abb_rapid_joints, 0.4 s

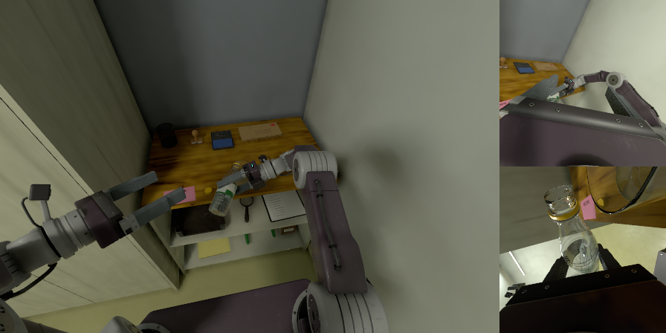R joints 9 71 66 67 85 130, 513 -17 886, -7 94 -33, 4 -33 -94, 60. L joints 46 -10 147 76 90 59, 338 110 1154, 58 -80 -16, -75 -60 29, 110. Torso joints 604. Camera 21 -15 1517, 68 -13 -73, -19 -98 0
T_ROB_R: MoveAbsJ [9.1,70.7,66.4,67.3,84.8,130.5], vmax, fine, tool0;
T_ROB_R: g_MoveTo 60.3;
T_ROB_L: MoveAbsJ [46.4,-9.6,146.7,76.1,90.1,59.0], vmax, fine, tool0;
T_ROB_L: g_MoveTo 110.0;
Set_torso [604.2];

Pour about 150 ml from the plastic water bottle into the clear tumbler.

T_ROB_R: MoveAbsJ [9.2,70.6,66.9,67.3,84.3,129.7], vmax, fine, tool0;
T_ROB_R: g_MoveTo 50.9;
